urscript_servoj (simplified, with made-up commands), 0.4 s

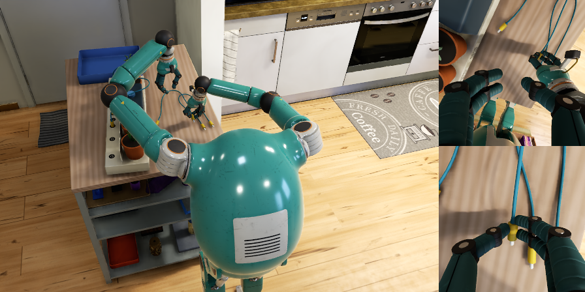R joints 94 20 -58 73 59 -83 143, 588 83 49, 29 17 -94, 26 -96 -9, 5, tips 0 -11 144, 12 11 146, -12 12 147. L joints 112 62 -62 88 -79 105 -11, 533 185 264, 5 -2 -100, 42 -90 4, 26, tips 0 22 146, 12 -21 147, -12 -20 147. Torso joints 431. Base. Camera -876 317 1293, 69 -18 -70, -22 -97 2
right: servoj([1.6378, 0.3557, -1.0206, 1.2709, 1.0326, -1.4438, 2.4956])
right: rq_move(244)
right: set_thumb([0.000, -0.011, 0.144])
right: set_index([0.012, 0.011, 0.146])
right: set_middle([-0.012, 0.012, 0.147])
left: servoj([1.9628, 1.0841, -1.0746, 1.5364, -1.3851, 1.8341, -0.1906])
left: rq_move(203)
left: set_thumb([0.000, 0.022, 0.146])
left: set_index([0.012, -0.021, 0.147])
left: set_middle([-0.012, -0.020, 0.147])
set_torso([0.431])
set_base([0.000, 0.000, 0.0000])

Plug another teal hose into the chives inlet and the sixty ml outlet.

right: servoj([1.6355, 0.3539, -1.0220, 1.2672, 1.0325, -1.4415, 2.4942])
right: rq_move(255)
right: set_thumb([0.000, 0.019, 0.125])
right: set_index([0.012, -0.013, 0.134])
right: set_middle([-0.012, -0.015, 0.133])
left: servoj([1.8876, 1.1107, -1.1205, 1.4839, -1.3812, 1.7343, 0.1829])
left: set_index([0.012, -0.021, 0.146])
left: set_middle([-0.012, -0.021, 0.147])
set_torso([0.432])
set_base([0.000, 0.000, -0.0007])
